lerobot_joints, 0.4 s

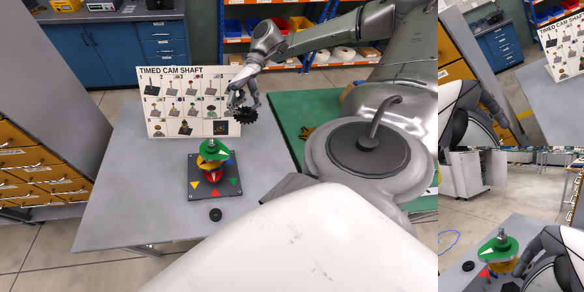R joints 79 98 -106 102 -29 73 112, 394 -373 230, -54 16 -83, 31 95 -1, 23, tips 15 23 122, 17 76 123, 7 48 67, -11 46 60. L joints 22 121 -9 133 127 -42 12, 459 333 368, -11 -20 -97, -89 46 1, 34, tips 14 -16 125, 16 -86 126, 7 -47 80, -11 -44 71. Torso joints 723. Base. Head -37 53. Camera 112 -46 613, 48 -36 -80, -61 -79 0
{"right_j1.pos": 79.2, "right_j2.pos": 97.9, "right_j3.pos": -105.8, "right_j4.pos": 101.6, "right_j5.pos": -28.5, "right_j6.pos": 73.2, "right_j7.pos": 112.2, "right_grip.pos": 22, "right_thumb_x.pos": 15.2, "right_thumb_y.pos": 23.3, "right_thumb_z.pos": 121.8, "right_index_x.pos": 17.1, "right_index_y.pos": 76.5, "right_index_z.pos": 123.1, "right_middle_x.pos": 6.7, "right_middle_y.pos": 48.5, "right_middle_z.pos": 67.5, "right_ring_x.pos": -11.0, "right_ring_y.pos": 46.4, "right_ring_z.pos": 60.0, "left_j1.pos": 21.6, "left_j2.pos": 120.6, "left_j3.pos": -8.6, "left_j4.pos": 132.6, "left_j5.pos": 127.2, "left_j6.pos": -42.0, "left_j7.pos": 12.5, "left_grip.pos": 33, "left_thumb_x.pos": 13.8, "left_thumb_y.pos": -16.3, "left_thumb_z.pos": 124.8, "left_index_x.pos": 16.2, "left_index_y.pos": -85.7, "left_index_z.pos": 126.3, "left_middle_x.pos": 6.9, "left_middle_y.pos": -47.3, "left_middle_z.pos": 79.9, "left_ring_x.pos": -10.6, "left_ring_y.pos": -43.7, "left_ring_z.pos": 71.4, "t1.pos": 722.9, "forward.pos": 0.0, "left.pos": 0.0, "turn_left.pos": 0.0, "pan.pos": -37.4, "tilt.pos": 53.1}

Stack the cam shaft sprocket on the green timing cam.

{"right_j1.pos": 83.9, "right_j2.pos": 85.7, "right_j3.pos": -101.2, "right_j4.pos": 102.7, "right_j5.pos": -29.9, "right_j6.pos": 75.3, "right_j7.pos": 118.3, "right_grip.pos": 8, "right_thumb_x.pos": 16.1, "right_thumb_y.pos": 43.8, "right_thumb_z.pos": 116.4, "right_index_x.pos": 20.2, "right_index_y.pos": 56.4, "right_index_z.pos": 115.3, "right_middle_x.pos": 6.7, "right_middle_y.pos": 48.5, "right_middle_z.pos": 67.9, "right_ring_x.pos": -11.0, "right_ring_y.pos": 45.8, "right_ring_z.pos": 60.3, "left_j1.pos": 22.0, "left_j2.pos": 120.8, "left_j3.pos": -9.0, "left_j4.pos": 132.7, "left_j5.pos": 127.5, "left_j6.pos": -41.8, "left_j7.pos": 12.3, "left_grip.pos": 32, "left_thumb_x.pos": 13.3, "left_thumb_y.pos": -16.6, "left_thumb_z.pos": 125.0, "left_index_x.pos": 16.3, "left_index_y.pos": -85.8, "left_index_z.pos": 127.0, "left_middle_x.pos": 6.9, "left_middle_y.pos": -47.3, "left_middle_z.pos": 79.8, "left_ring_x.pos": -10.6, "left_ring_y.pos": -43.7, "left_ring_z.pos": 71.5, "t1.pos": 723.0, "forward.pos": 0.0, "left.pos": 0.0, "turn_left.pos": 0.0, "pan.pos": -37.4, "tilt.pos": 53.1}
